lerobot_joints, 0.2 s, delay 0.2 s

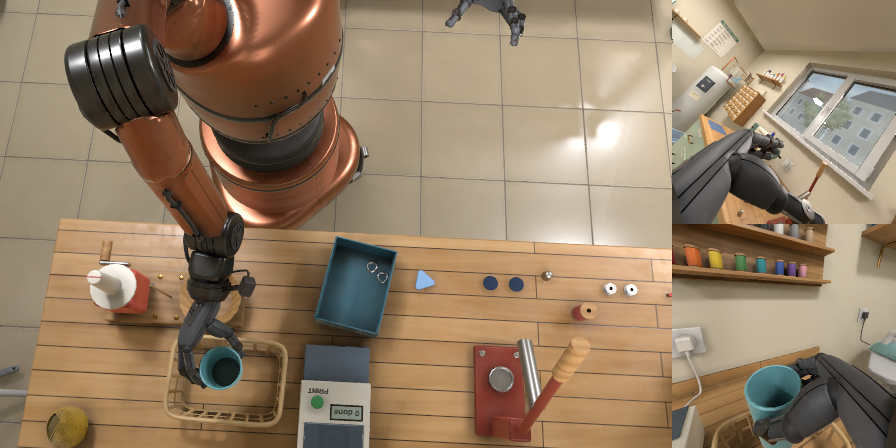R joints 11 43 -21 117 31 -53 47, 513 -459 179, 77 -12 -63, -8 -99 10, 56, tips 13 6 104, 17 75 105, 3 74 105, -10 70 102. L joints 38 34 4 147 -59 -93 67, 412 181 341, 50 -85 14, -84 -52 -17, 81, tips 13 10 103, 18 -89 104, 3 -89 105, -11 -90 102. Torso joints 249. Camera 658 -356 1121, -20 19 -96, 67 74 1
{"right_j1.pos": 11.4, "right_j2.pos": 42.7, "right_j3.pos": -20.5, "right_j4.pos": 116.6, "right_j5.pos": 30.7, "right_j6.pos": -53.5, "right_j7.pos": 47.3, "right_grip.pos": 70, "right_thumb_x.pos": 12.6, "right_thumb_y.pos": 5.8, "right_thumb_z.pos": 104.4, "right_index_x.pos": 17.4, "right_index_y.pos": 74.7, "right_index_z.pos": 105.4, "right_middle_x.pos": 3.2, "right_middle_y.pos": 74.4, "right_middle_z.pos": 105.4, "right_ring_x.pos": -10.2, "right_ring_y.pos": 69.7, "right_ring_z.pos": 102.4, "left_j1.pos": 37.6, "left_j2.pos": 33.5, "left_j3.pos": 3.7, "left_j4.pos": 146.5, "left_j5.pos": -59.3, "left_j6.pos": -92.5, "left_j7.pos": 67.5, "left_grip.pos": 100, "left_thumb_x.pos": 12.6, "left_thumb_y.pos": 10.3, "left_thumb_z.pos": 103.3, "left_index_x.pos": 17.8, "left_index_y.pos": -89.0, "left_index_z.pos": 104.3, "left_middle_x.pos": 3.3, "left_middle_y.pos": -89.5, "left_middle_z.pos": 105.3, "left_ring_x.pos": -10.6, "left_ring_y.pos": -90.1, "left_ring_z.pos": 102.1, "t1.pos": 249.2}

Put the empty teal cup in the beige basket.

{"right_j1.pos": 17.0, "right_j2.pos": 44.2, "right_j3.pos": -18.0, "right_j4.pos": 115.2, "right_j5.pos": 25.6, "right_j6.pos": -55.0, "right_j7.pos": 57.2, "right_grip.pos": 51, "right_thumb_x.pos": 13.3, "right_thumb_y.pos": 25.8, "right_thumb_z.pos": 102.3, "right_index_x.pos": 16.9, "right_index_y.pos": 61.9, "right_index_z.pos": 105.3, "right_middle_x.pos": 3.4, "right_middle_y.pos": 68.3, "right_middle_z.pos": 104.9, "right_ring_x.pos": -10.6, "right_ring_y.pos": 67.4, "right_ring_z.pos": 102.3, "left_j1.pos": 37.6, "left_j2.pos": 33.6, "left_j3.pos": 3.7, "left_j4.pos": 146.5, "left_j5.pos": -59.3, "left_j6.pos": -92.6, "left_j7.pos": 67.4, "left_grip.pos": 100, "left_thumb_x.pos": 12.6, "left_thumb_y.pos": 10.3, "left_thumb_z.pos": 103.3, "left_index_x.pos": 17.8, "left_index_y.pos": -89.0, "left_index_z.pos": 104.3, "left_middle_x.pos": 3.3, "left_middle_y.pos": -89.5, "left_middle_z.pos": 105.3, "left_ring_x.pos": -10.6, "left_ring_y.pos": -90.1, "left_ring_z.pos": 102.1, "t1.pos": 249.3}
